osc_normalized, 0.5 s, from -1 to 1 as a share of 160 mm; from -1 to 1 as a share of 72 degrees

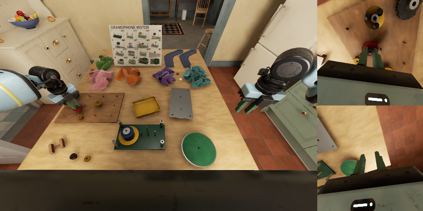R 442 -359 165, 0 0 -100, -16 -99 0, 28. L 548 476 51, 0 0 -100, 87 -50 0, 15. Base. Head 0 52. Camera 178 0 531, 62 0 -79, 0 -100 0

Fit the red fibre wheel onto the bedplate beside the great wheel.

[0.000, 0.000, 0.000, 0.000, 0.000, 0.000, 0.48, -0.144, -0.340, 0.381, 0.002, -0.004, 0.079, 0.82, 0.000, 0.000, 0.000, 0.000, 0.000]
